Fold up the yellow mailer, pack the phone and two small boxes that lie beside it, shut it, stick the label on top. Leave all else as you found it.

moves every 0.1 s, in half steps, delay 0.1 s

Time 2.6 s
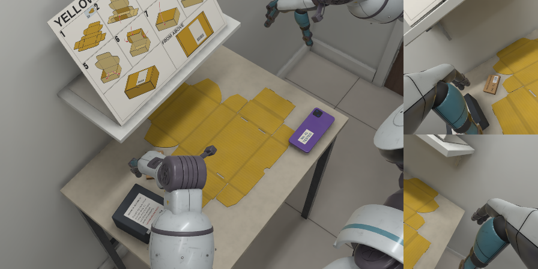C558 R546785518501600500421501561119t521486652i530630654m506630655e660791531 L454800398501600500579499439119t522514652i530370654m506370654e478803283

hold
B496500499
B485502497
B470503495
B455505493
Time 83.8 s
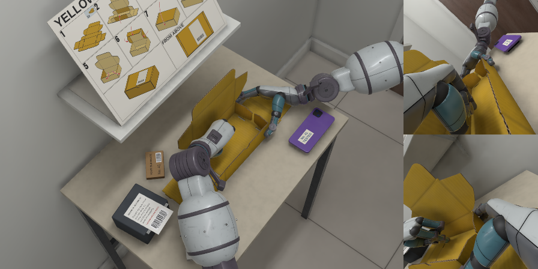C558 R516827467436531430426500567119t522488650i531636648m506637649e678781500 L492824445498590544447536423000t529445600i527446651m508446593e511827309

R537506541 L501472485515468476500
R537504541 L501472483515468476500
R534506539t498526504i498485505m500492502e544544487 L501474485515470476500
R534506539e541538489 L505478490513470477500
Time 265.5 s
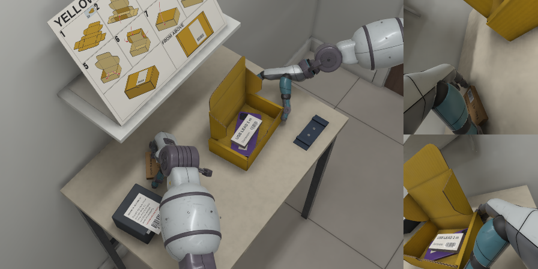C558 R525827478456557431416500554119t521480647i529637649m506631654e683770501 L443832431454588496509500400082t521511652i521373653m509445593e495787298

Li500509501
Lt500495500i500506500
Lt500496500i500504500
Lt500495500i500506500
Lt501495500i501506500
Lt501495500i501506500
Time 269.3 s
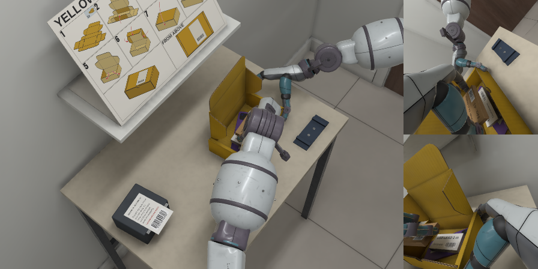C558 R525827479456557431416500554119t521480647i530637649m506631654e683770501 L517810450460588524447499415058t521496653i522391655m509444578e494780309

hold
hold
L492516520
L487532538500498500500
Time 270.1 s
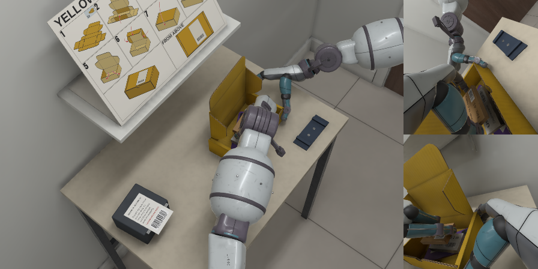C558 R525827479456557431416500554119t521480647i530637649m506631654e683770501 L514819457460588524449500414058t521496653i521391654m509444578e496784315

L498522501
L500520500
L500518500
L500518500
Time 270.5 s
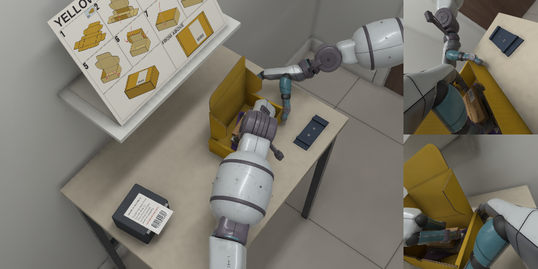C558 R525827479456557431416500554119t521480647i530637649m506631654e683770501 L514823457459588524449500414058t521496653i521391654m509444578e496787315

hold
hold
L500504500
hold
hold
L500500500
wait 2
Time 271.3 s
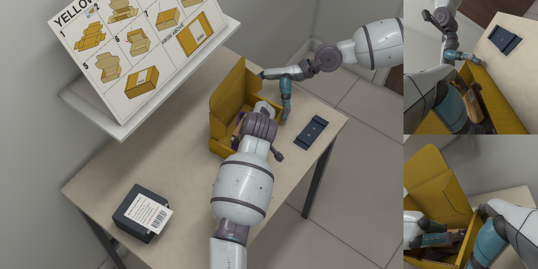C558 R525827478456557431416500554119t521480647i530637649m506631654e683771501 L514825457459588525449500414058t521496653i521391654m509444578e496788315

hold
Lt500493501i501507501
L500502500t500499500i500501500
L500504500t500501500i500499500
hold
Lt500501500i500499500
hold
Lt500504500i500496500
Lt501507500i501491500m500501506
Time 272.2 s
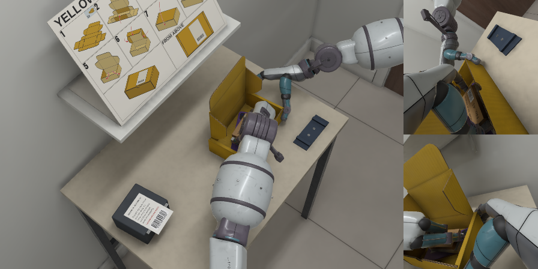C558 R525827478456557431416500554119t521480647i530637649m506631654e683770501 L514825457459588524449500414062t521499653i520389654m509444578e496789315

Lt501509500i501487500m500501507
Lt501505500i501493500m500500507
Lt500500501i500499500m500500508
Lm500500507
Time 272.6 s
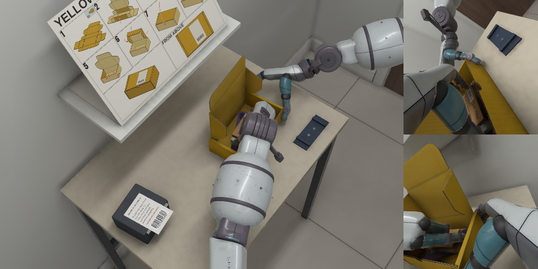C558 R525827478456557431416500554119t521480647i530637649m506631654e683770501 L514825457459588524449500414076t522507653i521378655m509445585e496789315

Lt500498500i500501500m500501506
Lt500499500m500500503
Ri499492503m500492501
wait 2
L500488500
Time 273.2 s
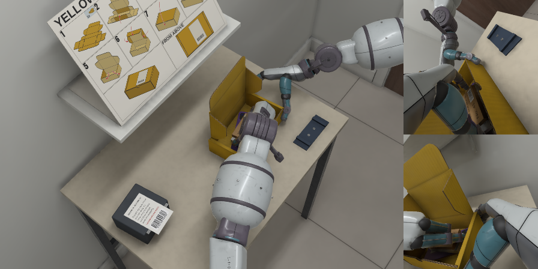C558 R525827478456557431416500554119t521480647i530637649m506631654e683770501 L514825457459588524449500414072t522505653i521379655m509446593e496789315

L499474498
L501448497
L503436497
L504450499
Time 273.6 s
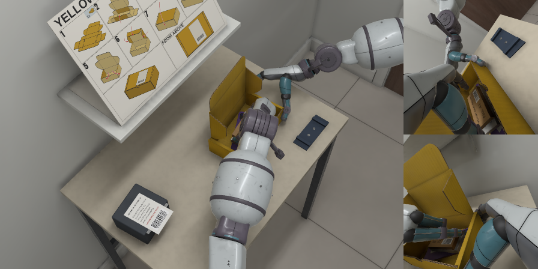C558 R525827478456557431416500554119t521480647i530637649m506631654e683770501 L514818457459588525449500414072t522505653i521379655m509445593e496787315

hold
L500498500
hold
hold
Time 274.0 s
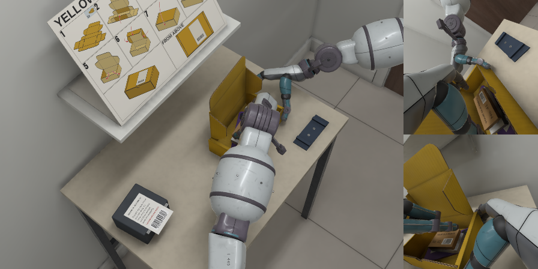C558 R525827478456557431416500554119t521480647i529637649m506631654e683770501 L514814457459588524449500414072t522505653i521379655m509445593e496784315

L505482490495488491500t500497500i500503500
L508462480492474482500t500494500i500507500e496474501
L511448475491468478500t500491500i500510500e495466504
L510452473492466477500t500489500i500510500e496470499
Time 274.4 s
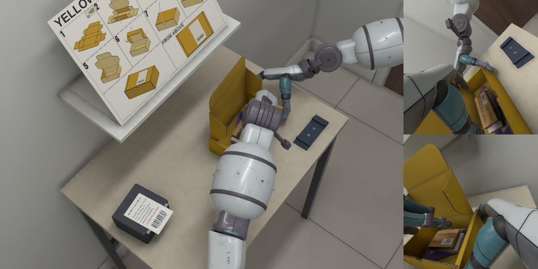C558 R525827479456557431416500554119t521480647i529637649m506631654e683770501 L516809454464592517458501409066t522501654i521385655m509445593e495782316

L508452479499468479500t500489500i500510500
L502450487508468485500t500490500i500511500
L496450495516468492500t500490500i500511500
L494450502522468497500t499491500i500511500
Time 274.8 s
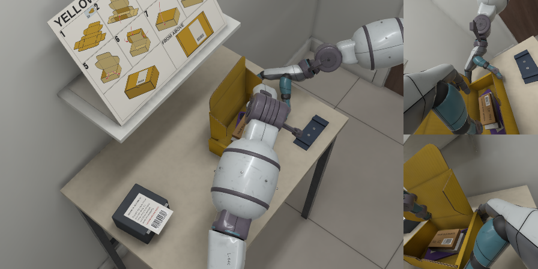C558 R525827478456557431416500554119t521480647i529637649m506631654e683770501 L517800450473596511480506402046t522488654i521398655m509445593e494777314

L493452504525470498500t500491500i500505500
L491450505525470498500t500492500i500505500e499498490
L491452505527468498500t500499499i500505499e500500494
L493450504527468499500t501489498i502517497m500500497e501502497
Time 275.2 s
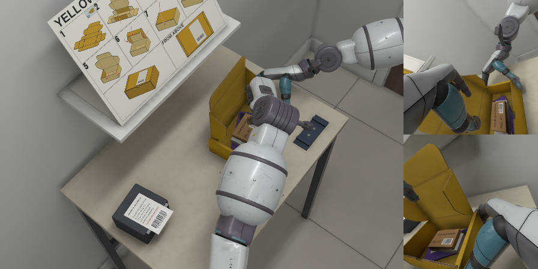C558 R525827478456557431416500554119t521480647i529637649m506631654e683771501 L515790451471594521502522403032t522478654i521406655m509445593e494777312

L493452504527468499500t500500499i500502500m499500500
L494452506525468500500t500498500i500501500m500500501
L494454506525468500500i499493501
L494452506525468500500
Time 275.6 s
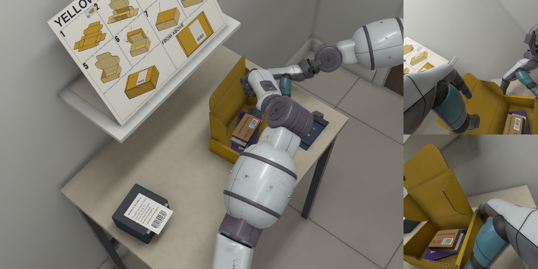C558 R525827478456557431416500554119t521480647i529637649m506631654e683770501 L514779453467589530524539411026t522475653i522412654m508446593e494778313

L496452506525468500500e502502527
L496452506525468500500e504500532
L494452506525468500500e506500538
L494452508525468500500e505502540
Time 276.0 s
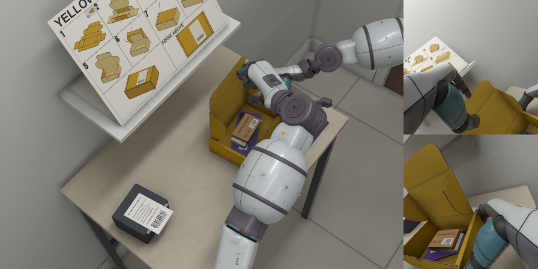C558 R525827478456557431416500554119t521480647i529637649m506631654e683770501 L512769454460584538543553427027t521475653i522410654m509445593e495779317

L496454508525468500500e507500546
L495462510525470500500e509502546
L479508520521480508500e509526522
L468556530517490513500e508548499
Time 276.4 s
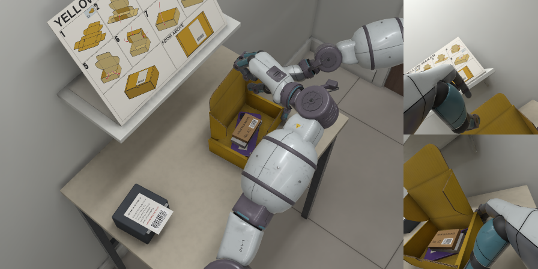C558 R525827478456557431416500554119t521480647i529637649m506631654e683770501 L510760456453577543556564448027t521475653i522409654m509445593e497780326

L470562523508496512500
Ri501492503 L487530511504500507500
hold
hold
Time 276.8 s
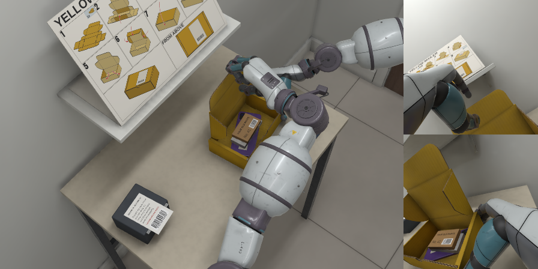C558 R525827479456557431416500554119t521479647i530637649m506631654e683770501 L505769460447570547553571454027t522475653i522409654m509445593e498786325

hold
L488516508
L478528516
L475534519
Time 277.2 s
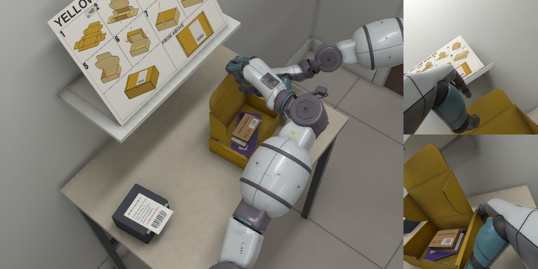C558 R526827478456557431416500554119t521479647i530637649m506631654e683770501 L504770461447570547553571453027t522475653i522409654m509445593e498787325

L478528518500498500500
L482524514
L484522514e500504500
L490512508e499500498
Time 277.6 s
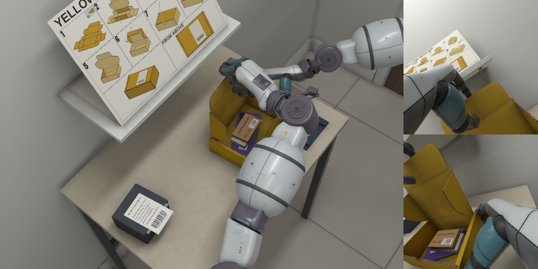C558 R525827479456557431416500554119t521479647i530637649m506631654e683770501 L500776464446571546553571454027t522475653i522409654m509445593e499790326

hold
L500500500
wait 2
Lt500497500i500502500
Lt500495501i500503501
hold
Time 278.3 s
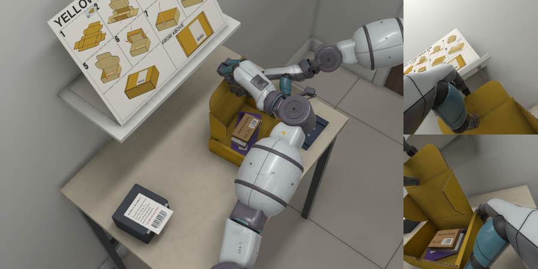C558 R525827478456557431416500554119t521479647i530637649m506631654e683770501 L499777465446571546553571454027t522474653i522410654m509445593e499790326

Lt500496500i501504500
Lt500495500i501506500
Lt500495500i501506500
Li500505500
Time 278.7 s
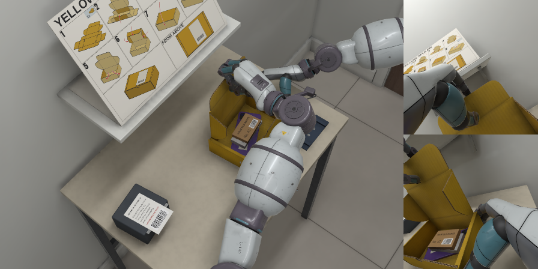C558 R525827478456557431416500554119t521479647i530637649m506631654e683770501 L499777465446571546553571454019t522469653i523414655m509445593e499790326

Lt499496500i500506500
Lt499495500i500506500
Lt500495500i501505500
Lt500495500i501506500
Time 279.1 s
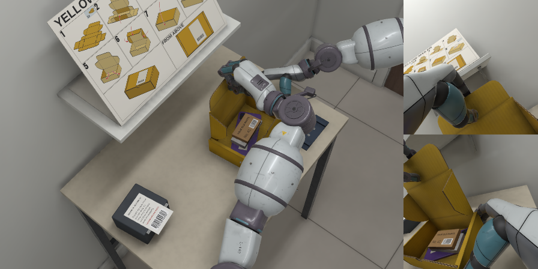C558 R525827478456557431416500554119t521479647i530637649m506631654e683770501 L499777465446571546553571454010t521464654i523421655m509445593e499790326

Lt500499500i501506500
Lt501495498i501505498m500500499
Lt501489497i501509497m500501496
Lt502484495i502512495
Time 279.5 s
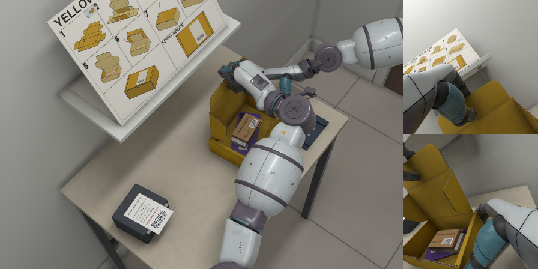C558 R525827478456557431416500554119t521479647i530637649m506631654e683770501 L499777465446571546553571454006t521462654i524426655m509445593e499790326

Lm500500496
Lt501487496m500500496
Li501507498m500500496
Lm500500496
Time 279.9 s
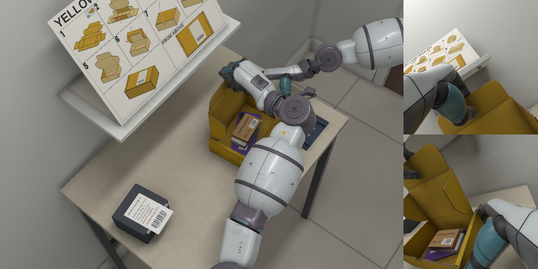C558 R525827478456557431416500554119t521479647i530637649m506631654e683770501 L499777465447571546554571454000t522457652i525430653m509446588e499790326

Lm500500496
hold
Lm500500496
hold
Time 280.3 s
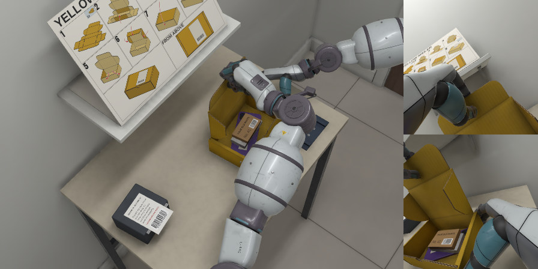C558 R525827478456557431416500554119t521479647i530637649m506631654e683770501 L499777465447571546554570454000t522457652i525430653m509446583e499790326

hold
Lm500499498
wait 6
Rt500506502m499492501
hold
hold
hold
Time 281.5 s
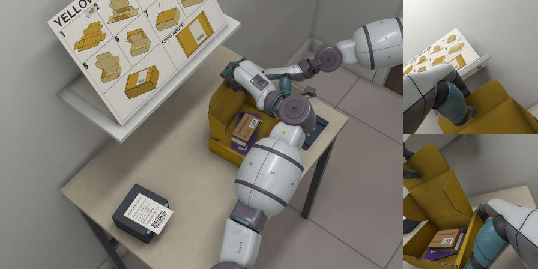C558 R525827478456557431416500554119t522479647i530637649m506631654e683770501 L499777465447571546554570454000t522456652i525430653m509445579e499790326

L507514496510500511500
L512528492520500523500
L506544494525502530500
L495556504525502532500t501493498i501510497e512558473
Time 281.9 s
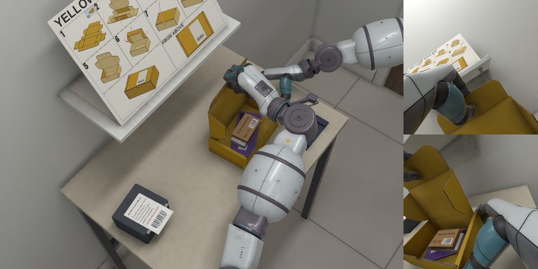C558 R526827478456557431416500554119t522479647i530637649m506631654e683770501 L501779464441562552547579460000t522452651i524429653m509445579e499794324

L481562513522500529500e515556480
L473562520521500525500t500499500i502511497e515552489
L468568523518500522500t500499500i502512496e516550492
L468568523514502518500t500499500
